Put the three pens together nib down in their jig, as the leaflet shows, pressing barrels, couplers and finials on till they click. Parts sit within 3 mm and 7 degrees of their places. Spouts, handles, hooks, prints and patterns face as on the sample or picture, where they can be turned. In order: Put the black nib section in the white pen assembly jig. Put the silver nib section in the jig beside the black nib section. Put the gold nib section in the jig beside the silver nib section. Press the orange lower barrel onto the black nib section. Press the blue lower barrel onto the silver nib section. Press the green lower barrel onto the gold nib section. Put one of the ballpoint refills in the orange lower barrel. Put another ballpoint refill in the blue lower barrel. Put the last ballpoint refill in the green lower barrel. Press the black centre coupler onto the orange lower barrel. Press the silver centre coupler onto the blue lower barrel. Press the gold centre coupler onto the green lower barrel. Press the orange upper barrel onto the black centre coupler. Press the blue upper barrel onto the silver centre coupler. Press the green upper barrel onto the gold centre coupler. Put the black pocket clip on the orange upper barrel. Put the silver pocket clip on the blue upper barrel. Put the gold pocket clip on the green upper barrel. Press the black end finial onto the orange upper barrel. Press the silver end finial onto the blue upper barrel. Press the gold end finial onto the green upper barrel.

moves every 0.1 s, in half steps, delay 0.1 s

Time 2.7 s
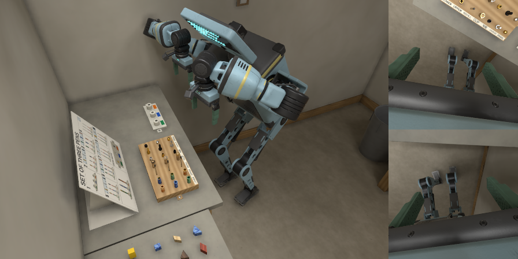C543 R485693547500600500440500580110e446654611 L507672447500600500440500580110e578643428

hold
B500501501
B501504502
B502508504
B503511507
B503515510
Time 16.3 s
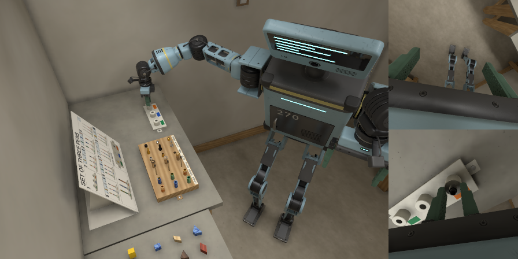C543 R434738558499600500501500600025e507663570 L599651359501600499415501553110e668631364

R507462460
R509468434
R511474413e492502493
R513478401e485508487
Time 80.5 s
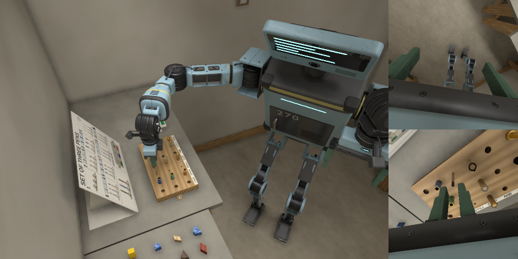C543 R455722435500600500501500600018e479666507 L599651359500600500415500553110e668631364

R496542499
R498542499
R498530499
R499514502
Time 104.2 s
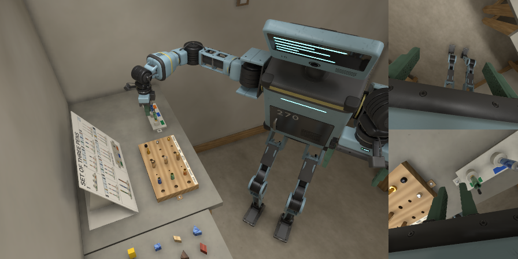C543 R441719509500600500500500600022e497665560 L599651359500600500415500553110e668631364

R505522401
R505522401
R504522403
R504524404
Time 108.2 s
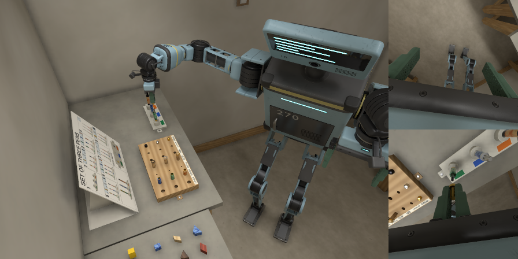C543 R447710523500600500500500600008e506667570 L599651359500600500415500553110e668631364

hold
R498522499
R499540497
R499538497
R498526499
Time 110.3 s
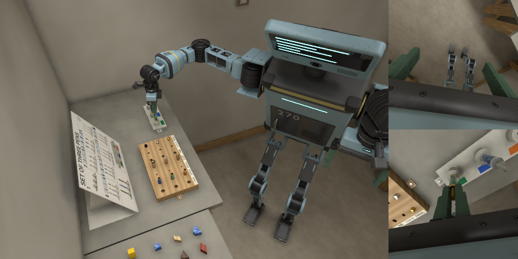C543 R447725523498600499500501600008e508667571 L600651359500600500415500553110e668631364

R500498500
R501500498501500498500
hold
R500496500
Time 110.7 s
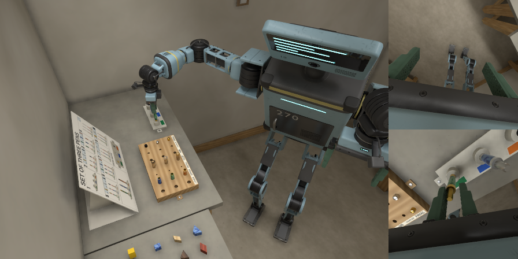C543 R447725523500600500501500600022e507667570 L599651359500600500415500553110e668631364

R500488500e500506500
R500476500
R500464500
R501458496500500500505
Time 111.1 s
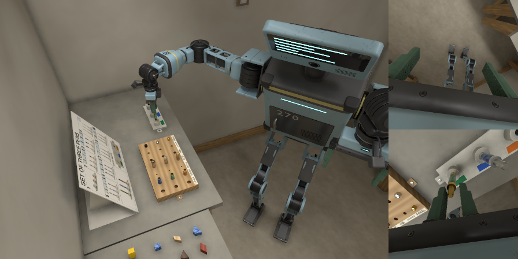C543 R447722523500600500501500600022e507668570 L599651359500600500415500553110e668631364

R513470473
R524486445
R534500421e477504480
R543510407
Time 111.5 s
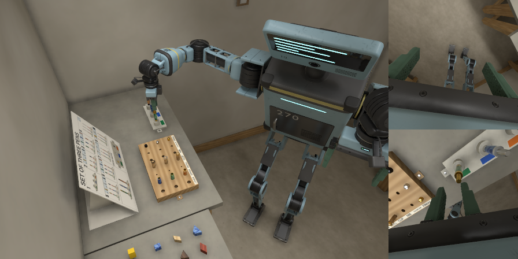C543 R450715517500600500501500600027e505666569 L599651359500600500415500553110e668631364

R545514399
R547518400
R545518399
R545518399
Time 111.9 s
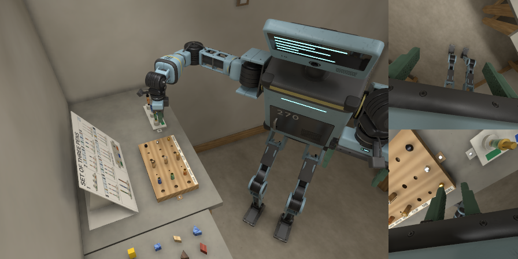C543 R459718496500600500501500600027e498666561 L599651359500600500415500553110e668631364

R545516401
R545516399
R547516400
R545516399
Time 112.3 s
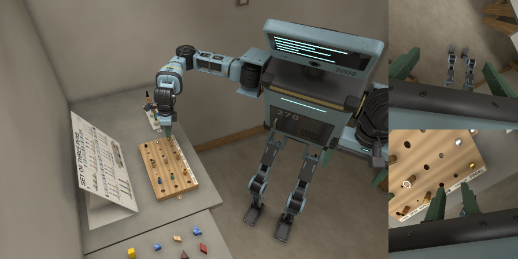C543 R469722473500600500501500600027e488664547 L599651359500600500415500553110e668631364

R545518399
R545518399e472498405
R545518401e478494405
R542520409e485498409
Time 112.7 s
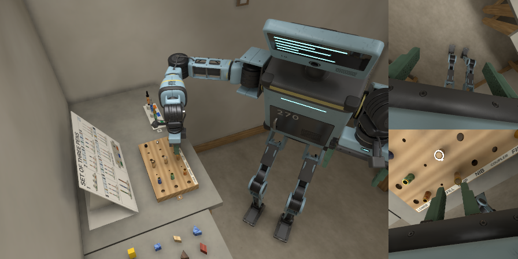C543 R479726451500600501501499600027e481665527 L599651359500600500415500553110e668631364

R532524433
R520522458
R508514482
hold
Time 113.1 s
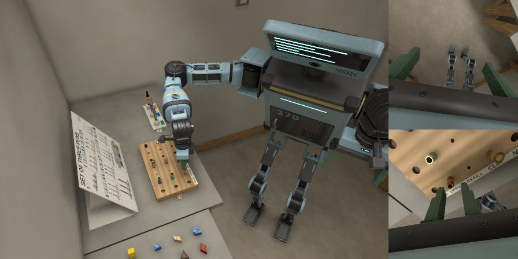C543 R486730435500600500501500600027e479665510 L599651359500600500415500553110e668631364

hold
hold
R500500500
hold
R500514500
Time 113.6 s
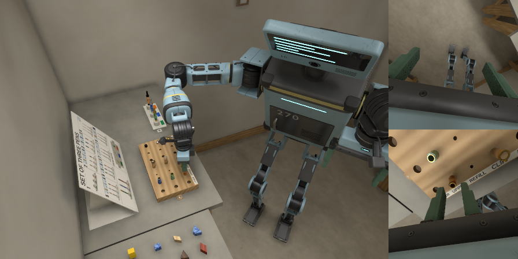C543 R486731435500600500501500600027e479665510 L599651359500600500415500553110e668631364

R498536499
R496544499
R498538499
R500524500
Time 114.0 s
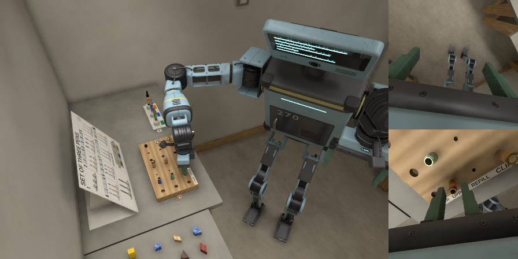C543 R486737435500600500501500600027e479667509 L599651359500600500415500553110e668631364

hold
hold
R500500500500500500473
hold
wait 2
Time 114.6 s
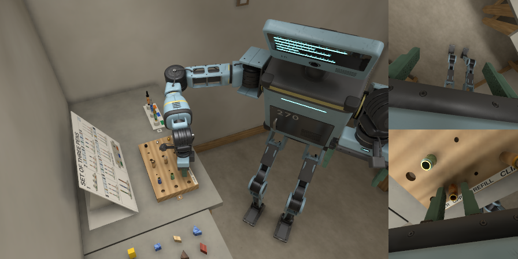C543 R486740435500600500501500600027e479669509 L599651359500600500415500553110e668631364

hold
hold
R500496500
R501482498
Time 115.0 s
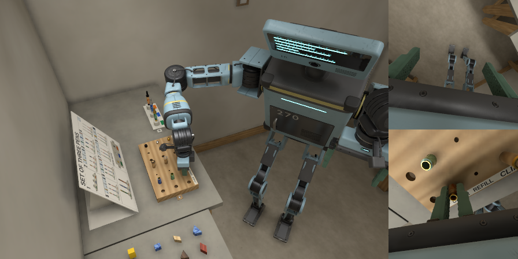C543 R486740435500600500501500600014e479669509 L599651359500600500415500553110e668631364

R499464502
R491448522
R479442544
R470446566
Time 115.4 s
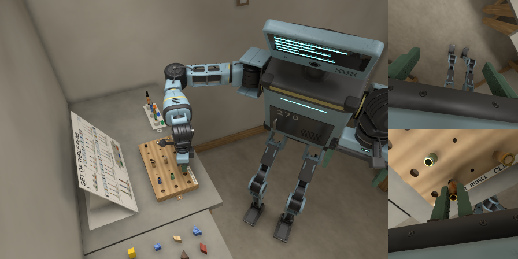C543 R485733436500600500501500600014e479666512 L599651359500600500415500553110e668631364

R463458583
R460466590
R460472592
R459476594
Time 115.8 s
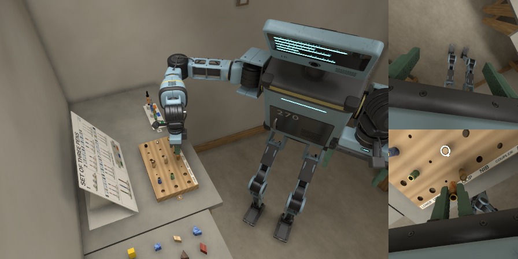C543 R478723453500600500501500600014e482664529 L599651359500600500415500553110e668631364

R458480596
R456482595
R457482593
R459482594e540508565
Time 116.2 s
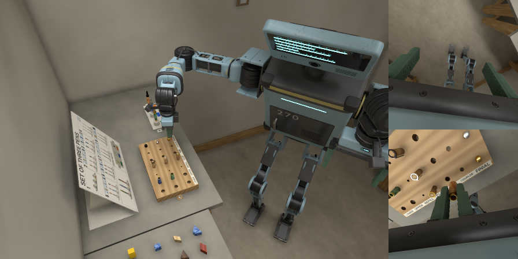C543 R469718474500600500501500600014e489664548 L599651359500600500415500553110e668631364

R459484594e540514559 Le498502499
R458484596
R457482593
R458484596
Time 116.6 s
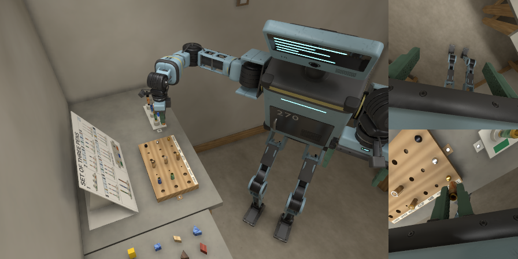C543 R460714495500600499501501600014e498666561 L599651359500600500415500553110e668631364

R459484594
R459484594e527512528
R459482594
R456482595
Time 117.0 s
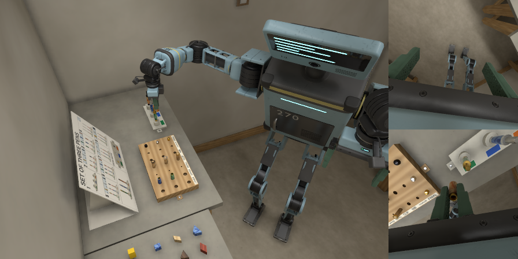C543 R451711516500600500501500600014e505668569 L599651359500600500415500553110e668631363

R459484594
R460484592
R459486594
R457488593
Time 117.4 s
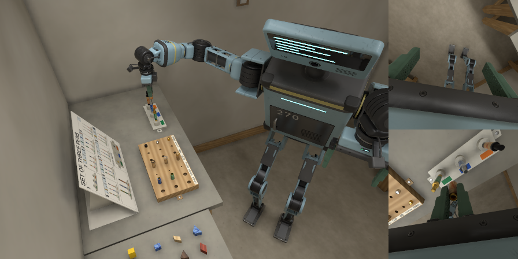C543 R442707537501600500501500600014e508667572 L599651359500600500415500553110e668631363

R461492588
R470500566
R481508538
R491508516
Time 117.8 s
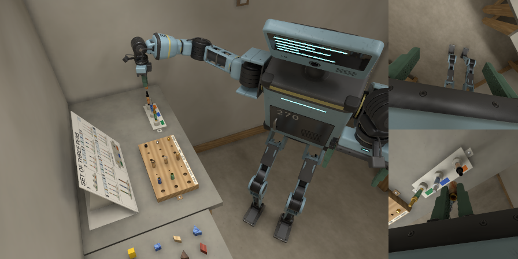C543 R434706556501600499501501600014e508665571 L599651359500600500415500553110e668631363

hold
hold
R501510504
R499522508
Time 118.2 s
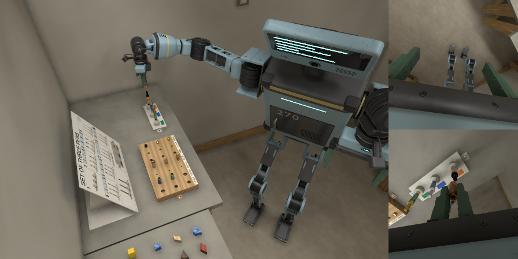C543 R433707558500600500501500600014e507665571 L599651359500600500415500553110e668631363

R500526506
R499526502
R500522500
R500520500
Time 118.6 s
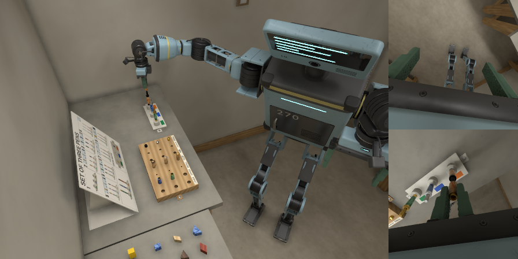C543 R433712559500600500501500600014e508665571 L599651359500600500415500553110e668631364

R501522496
R501524492
R499528496
R500534500
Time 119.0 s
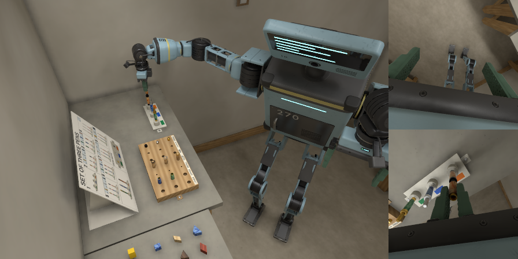C543 R433716558500600500501500600014e508666571 L600651359500600500415500553110e668631364

R501532504e502514501
R498532506e502512501 Le499496502
R498524506
hold
